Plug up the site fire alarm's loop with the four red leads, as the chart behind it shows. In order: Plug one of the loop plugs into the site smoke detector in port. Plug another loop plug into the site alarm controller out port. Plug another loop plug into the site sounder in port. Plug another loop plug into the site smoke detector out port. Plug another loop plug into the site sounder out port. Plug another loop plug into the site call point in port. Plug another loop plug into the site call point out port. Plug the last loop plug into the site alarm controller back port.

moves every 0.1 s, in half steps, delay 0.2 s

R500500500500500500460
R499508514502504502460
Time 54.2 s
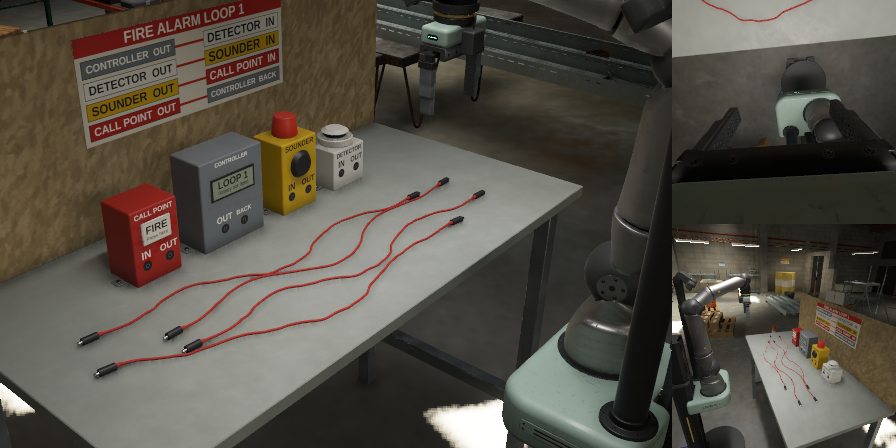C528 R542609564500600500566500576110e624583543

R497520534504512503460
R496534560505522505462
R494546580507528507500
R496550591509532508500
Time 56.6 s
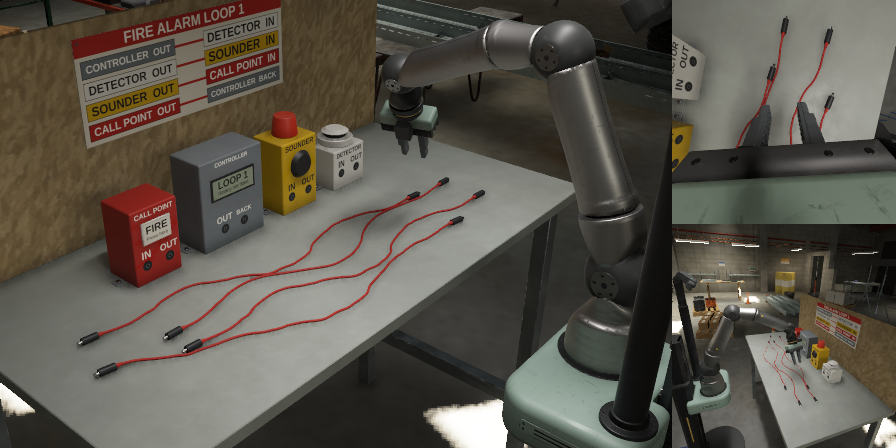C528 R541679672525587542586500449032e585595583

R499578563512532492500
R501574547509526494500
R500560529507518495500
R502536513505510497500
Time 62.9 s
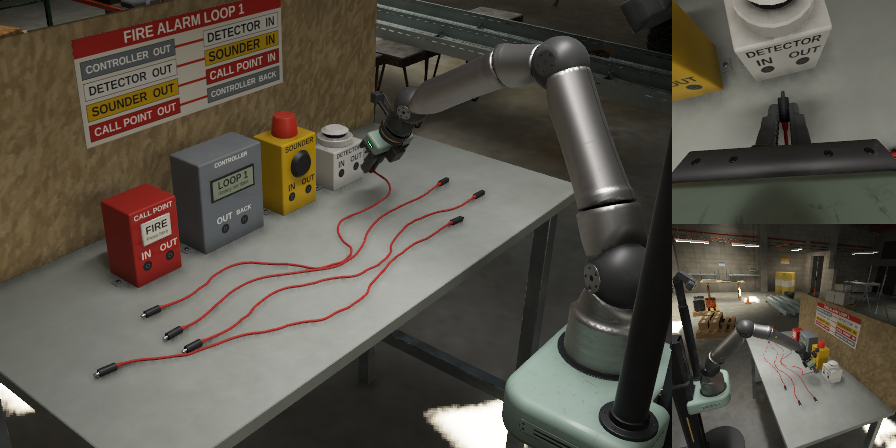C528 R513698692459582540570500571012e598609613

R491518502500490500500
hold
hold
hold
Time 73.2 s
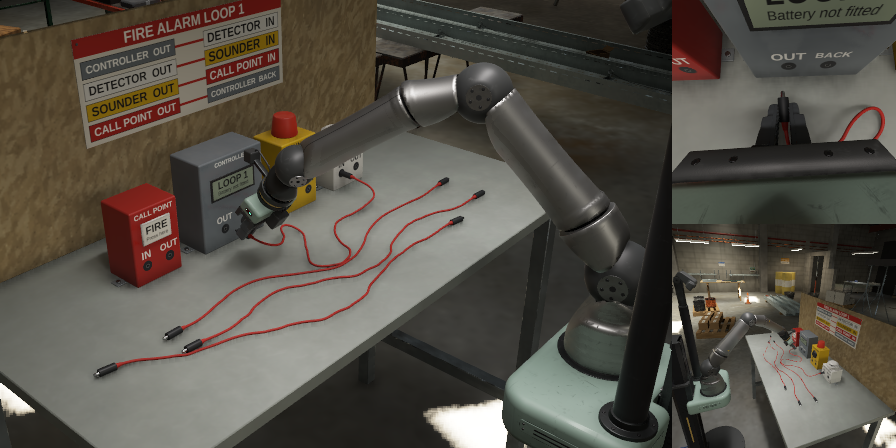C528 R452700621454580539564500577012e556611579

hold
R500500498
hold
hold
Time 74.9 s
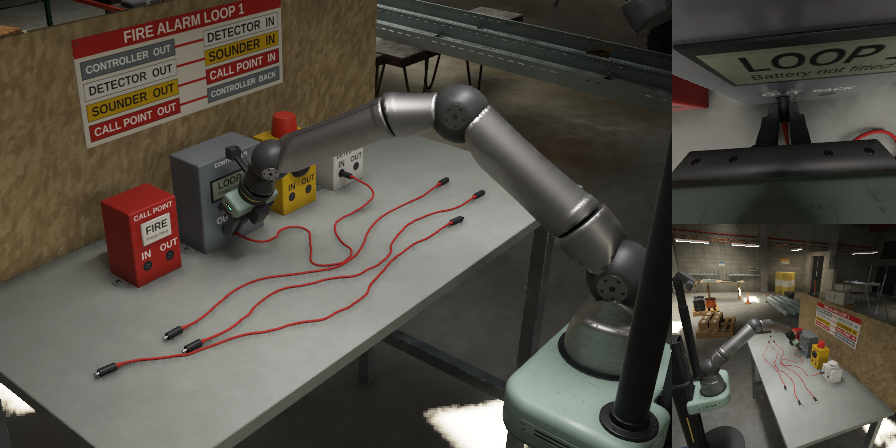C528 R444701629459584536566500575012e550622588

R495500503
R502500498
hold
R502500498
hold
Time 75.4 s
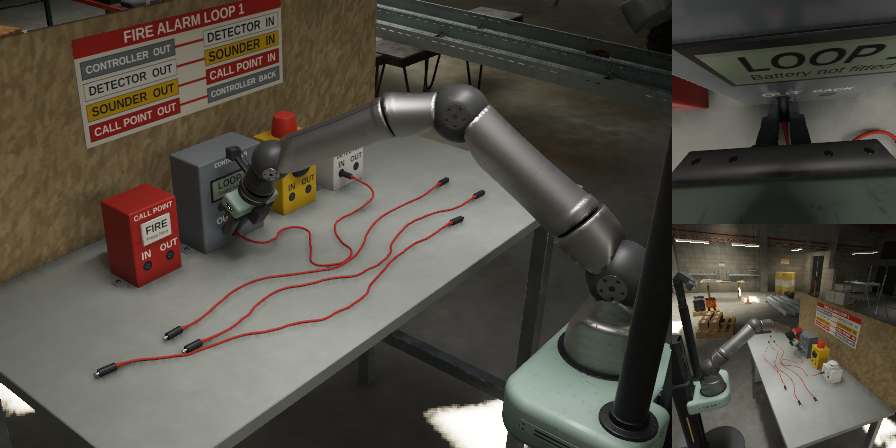C528 R444701629458583536565500576012e551621587

hold
R502500498500500500520
hold
hold
hold
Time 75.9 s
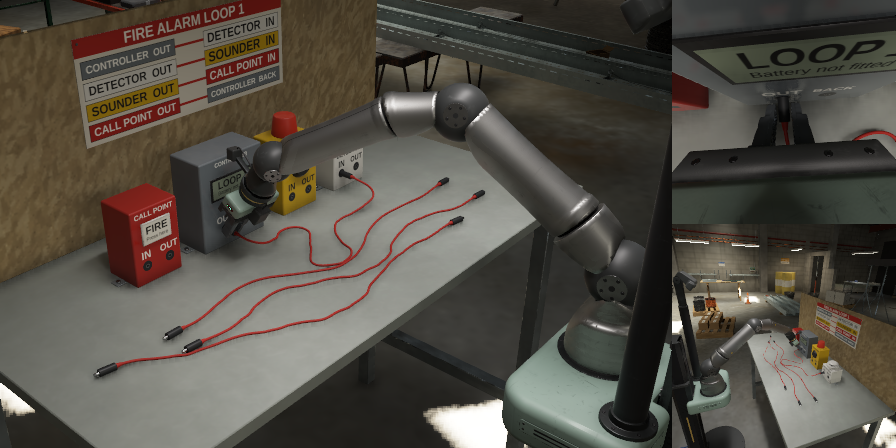C528 R444701629457583537565500576032e551621587

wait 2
R508484489
R515466475500496500500e523472497
R512458462500482500500e532468504
R507466456500470500500
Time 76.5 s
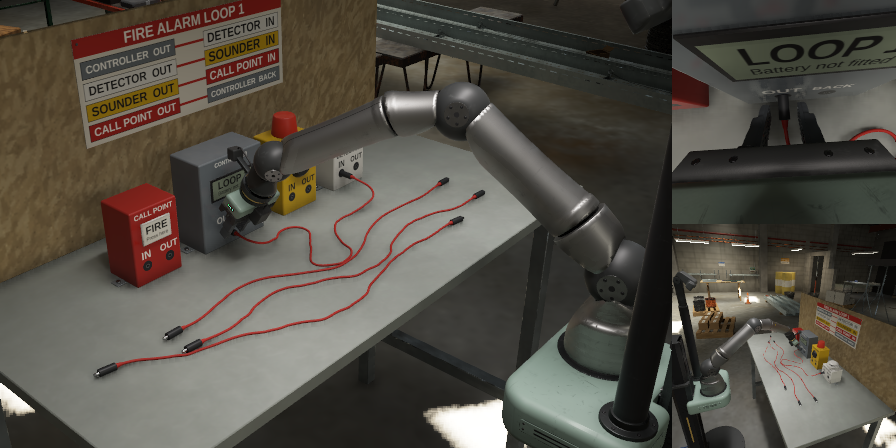C528 R445699627457583536565500576032e554617586

R501472447500466500500
R497476442500464500500
R492482441500464500500
R490484441500464500500
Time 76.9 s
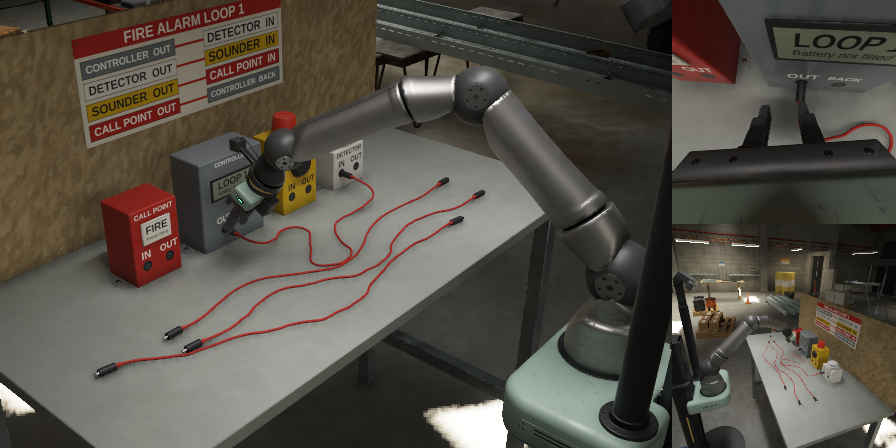C528 R446692616450583526547500588032e560612588

R486490438500464500500
R486492440500466500500
R484494440498466500500
R484496440498464500500
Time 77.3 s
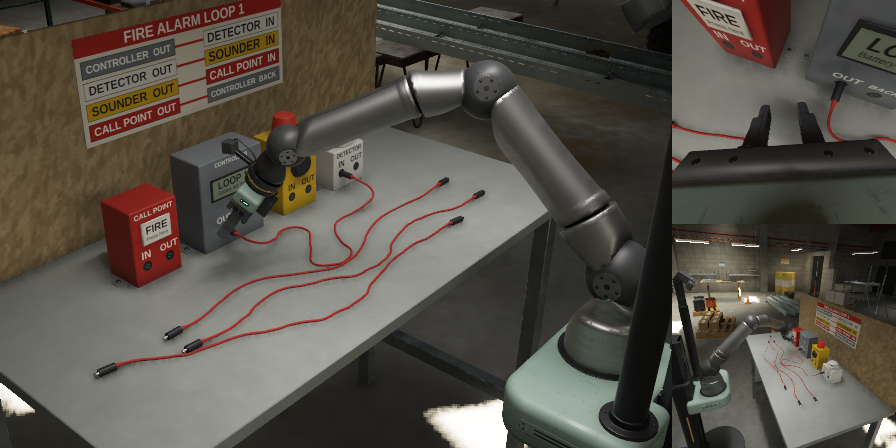C528 R444689603445583512521499598032e562612591

R482500439500464502500
R482500439500466502500
R482502439500466500500
R481502441500464500500
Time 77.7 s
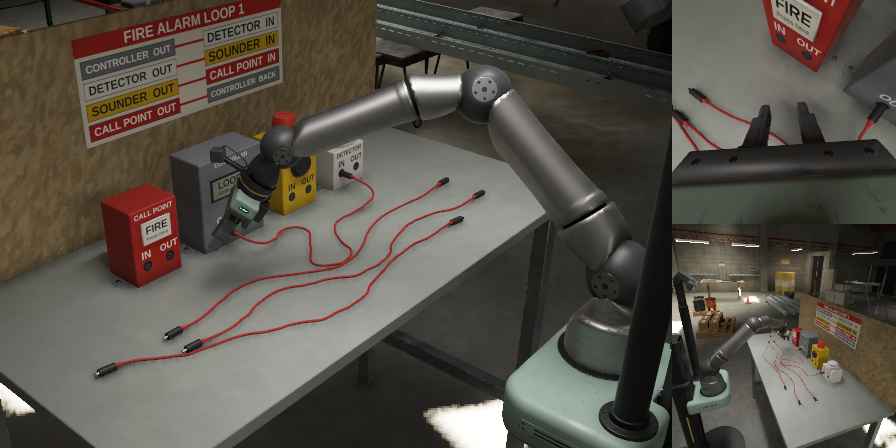C528 R439688588443582495491500600032e560617595

R482504439500464500500e478540520
R484506440498466500500
R483508442498466502500
R484510440500464502500
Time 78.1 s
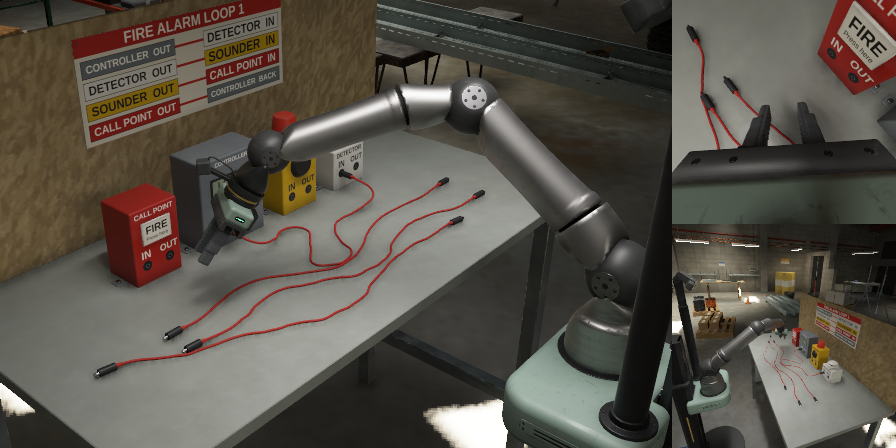C528 R436688576446583482468500595032e555625598

R485514442500464500500
R485518444500466500500
R486524446500466500500
R488528449500466500500
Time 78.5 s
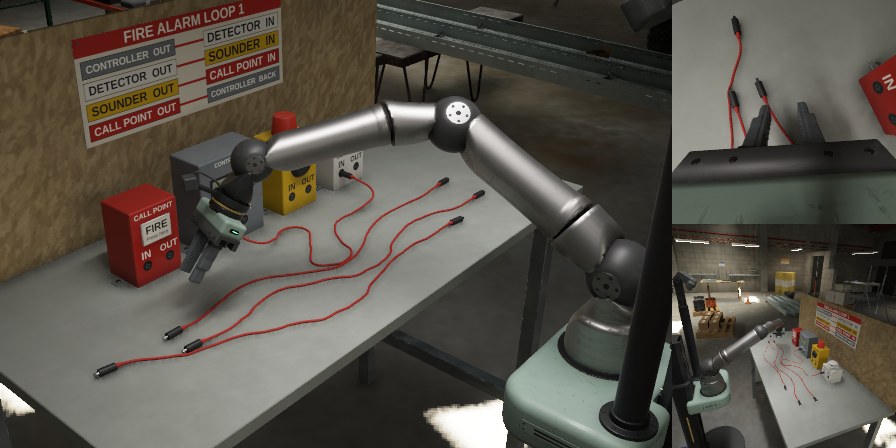C528 R432692562454582466441500581032e547634598

R490528461498474500500
R493524474498484502500
R498516489500492502500
R499506496
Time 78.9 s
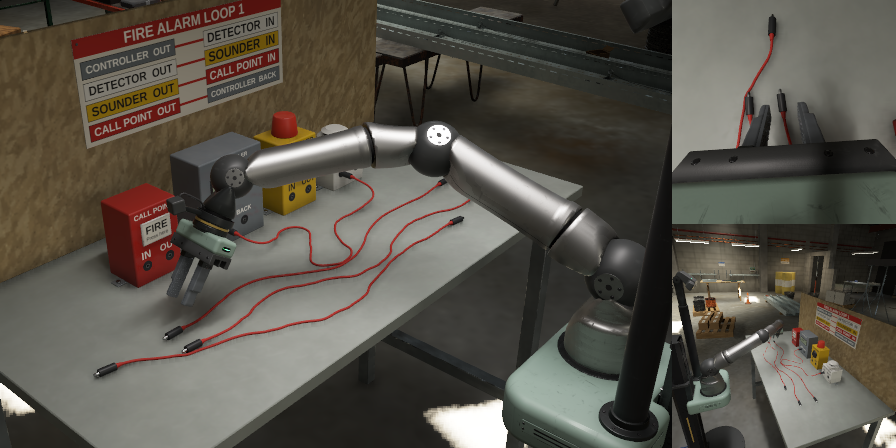C528 R430698553462582457426500567032e541643595

hold
hold
R497520495
R492540490
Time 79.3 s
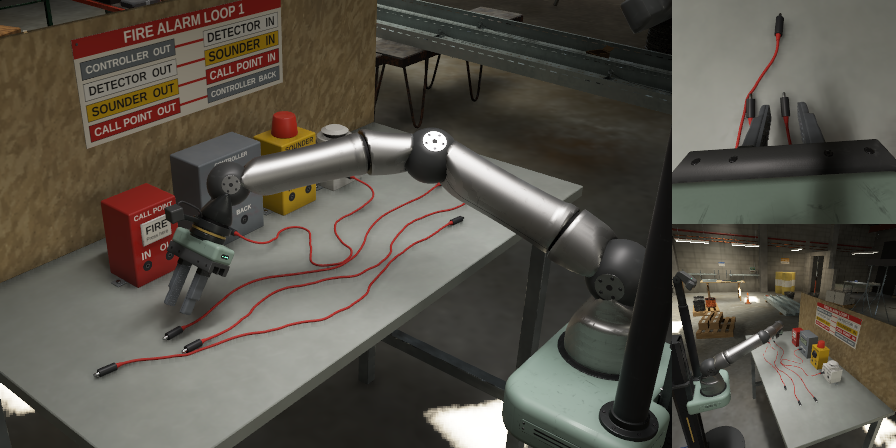C528 R429698552462582457425500566032e540644595

R491546492500498500500
R495538497
R498528498
R500518498
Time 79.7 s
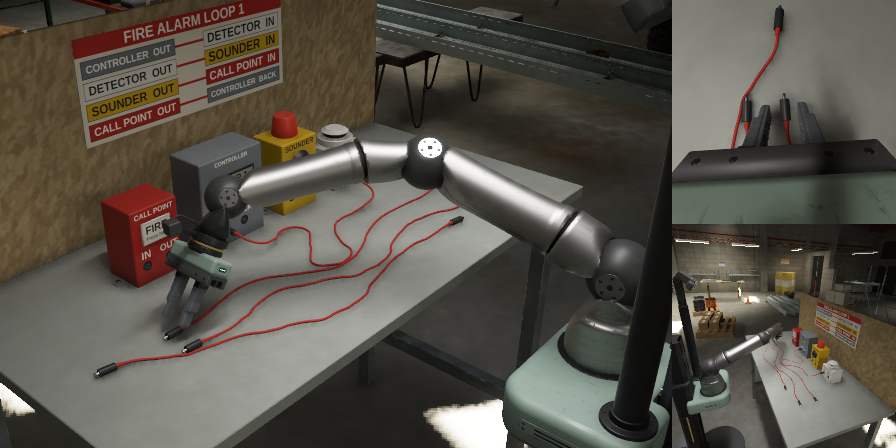C528 R428706551462582457425500566032e538649594

R500508500
hold
hold
R500500500500500500468
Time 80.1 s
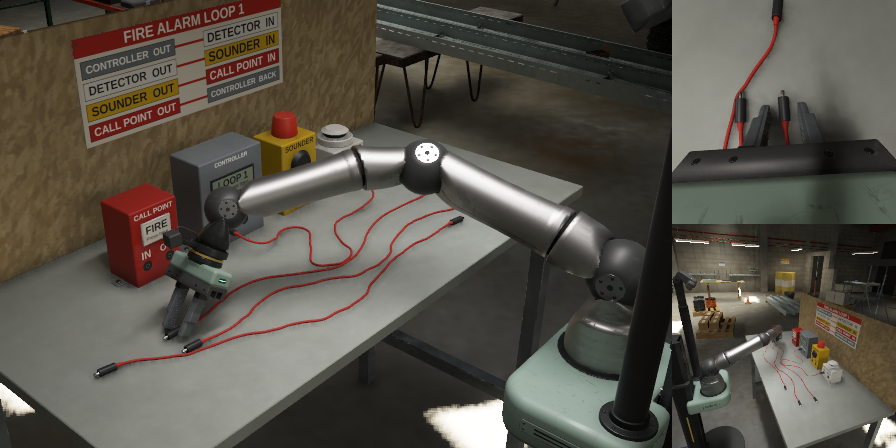C528 R428709551462582457425500566032e538650594

hold
hold
hold
hold
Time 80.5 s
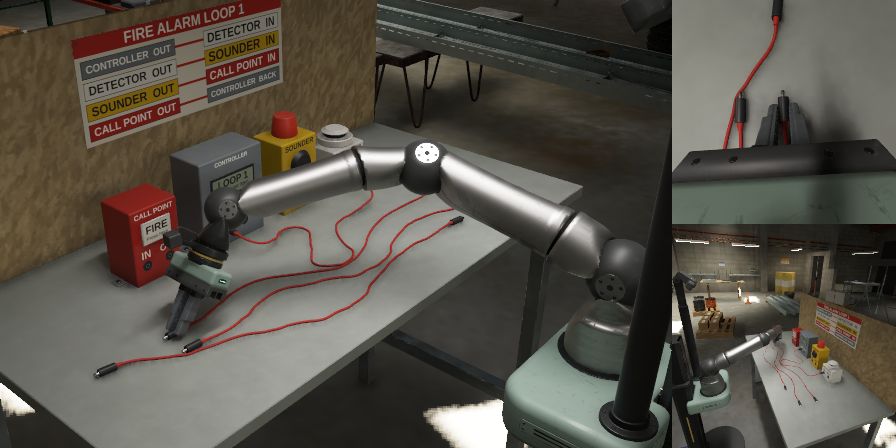C528 R428709551462582457425500566012e538650594

hold
hold
R501476504500504500500
R504448511500510500500
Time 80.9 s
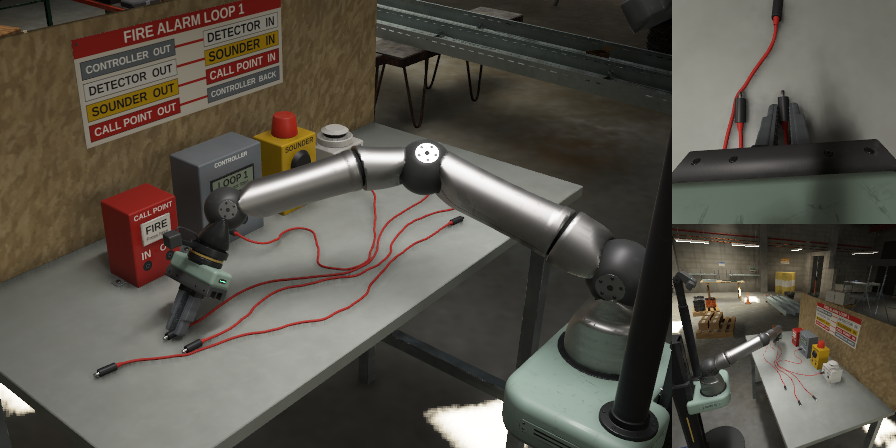C528 R428709551462582457425500566012e538650594

R511426525500520498500e531446508
R520420543500530498500e543432517
R532428562500534500500
R542448576500534500500
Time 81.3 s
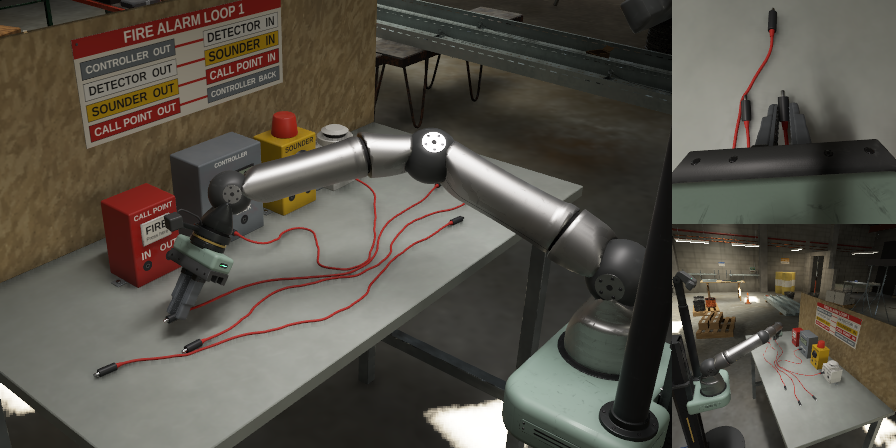C528 R430695556456582463435500576012e544638596

R546470587500534500500
R549484592500534500500
R550494594500536498500
R550498594500536498500
